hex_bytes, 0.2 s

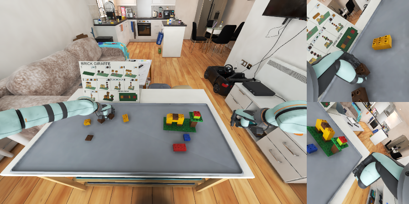R 361 395 271, 0 100 1, -10 -1 99, 0, tips 17 37 68, 14 40 104, 5 37 62. L -281 526 434, 0 100 0, -36 0 -93, 33, tips 13 -18 104, 18 -63 105, 3 -65 105. Base. Head 0 31. Camera 553, 0 68 73, 100 0 0

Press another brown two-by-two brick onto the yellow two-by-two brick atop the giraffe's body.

800800800800800800FFF800800800800800800800800800803809822800800800D4480283980980080A7FC7FE8017FE800800800800800
